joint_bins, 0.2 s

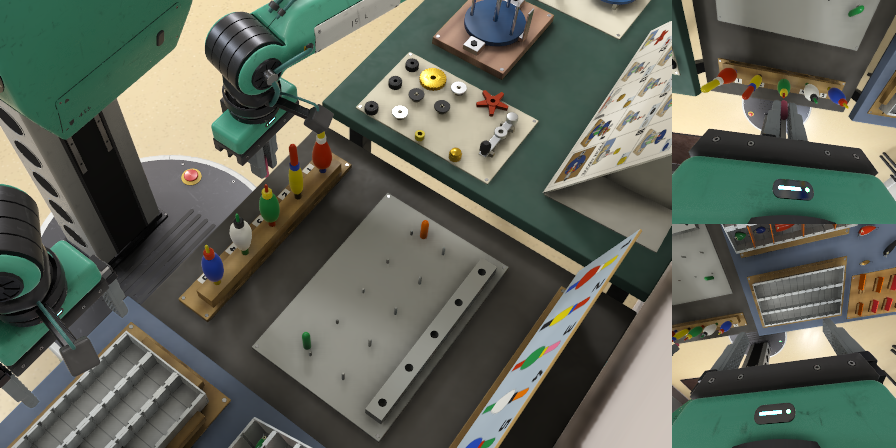R joints 114 69 -89 119 -71 105 -127, 452 -344 1063, 0 0 -100, 0 -100 0, 110. L joints 95 21 -87 124 96 -92 103, 387 8 936, 0 0 -100, 0 -100 0, 11. Torso joints 542. Base. Camera 858 -423 1797, -33 41 -85, 79 61 -2

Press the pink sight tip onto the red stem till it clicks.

128 128 128 128 128 128 128 255 125 128 125 129 124 130 129 1 128 128 128 128
